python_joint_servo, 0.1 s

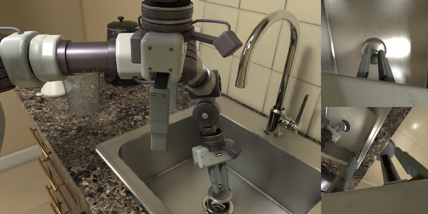R joints 137 -9 -102 76 -84 49 173, 438 85 1165, 0 0 -100, 0 -100 0, 104. L joints 97 4 132 81 69 -4 122, 570 312 795, 26 -36 -90, -88 -47 -6, 19. Torso joints 686. Camera 483 -274 1397, -13 86 -50, 99 15 0
right.servo_j([2.389, -0.155, -1.772, 1.331, -1.464, 0.859, 3.019])
right.gripper.move(0.104)
left.servo_j([1.687, 0.061, 2.298, 1.414, 1.207, -0.077, 2.132])
left.gripper.move(0.019)
torso.move(0.686)

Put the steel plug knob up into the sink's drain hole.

left.servo_j([1.636, 0.068, 2.314, 1.379, 1.188, -0.111, 2.138])
left.gripper.move(0.000)
